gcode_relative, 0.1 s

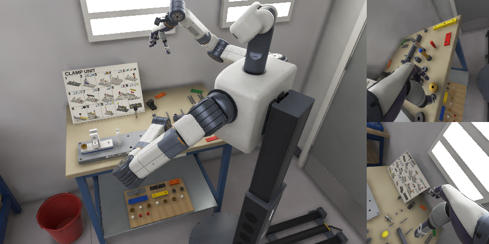R 592 -73 462, 0 0 -100, 100 0 0, 96, tips 15 -12 123, 21 106 124, 4 106 125, -13 107 122, -28 104 102. L 387 36 37, 0 1 -100, -26 97 1, 27, tips 15 -18 124, 15 -76 125, 6 -43 74, -10 -40 66, -21 -39 60. Base. Camera -319 777 1015, 51 -58 -63, -74 -67 2

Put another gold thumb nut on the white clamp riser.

T2 G91 G1 X0.0 Y-0.5 Z-4.6 A-0.2 B-0.2 C0.0 S26.6
